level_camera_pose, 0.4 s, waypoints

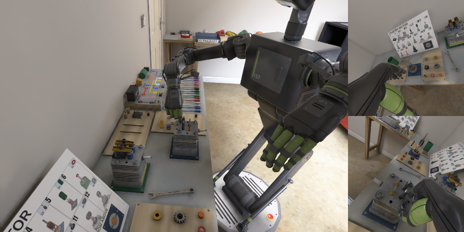R 40 518 742, 17 98 -3, -8 -1 -100, 7, tips 15 31 125, 16 63 125, 6 44 74, -10 40 66, -21 39 59. L 259 313 329, 0 100 0, 90 0 43, 96, tips 15 12 123, 21 -106 124, 4 -106 125, -13 -107 122, -28 -104 102. Base. Camera 652, 1 56 83, 100 -2 0
R510630436517598497492499400007t500500500i500500500m500500500r500500500l500500500 L565578332500600500590500543096t500500500i500500500m500500500r500500500l500500500 B500500500

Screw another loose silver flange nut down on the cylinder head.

R510630436517599497492499400000t501517495i502484495m500500497r500500497l500500498
